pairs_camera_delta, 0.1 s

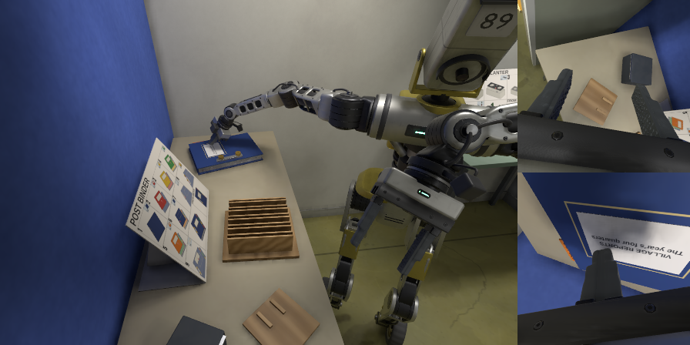R -227 -146 1359, -55 57 61, 40 82 -41, 0. L 190 123 438, -48 87 9, -86 -49 16, 70. Base. Camera 1540, -2 -81 -59

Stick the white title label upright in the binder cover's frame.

R: position x=-4 y=+1 z=+15 rotation rx=+0.1 ry=+0.0 rz=+0.0 | L: position x=+0 y=+0 z=+0 | base forward=+0 left=+0 turn_left=+0.0
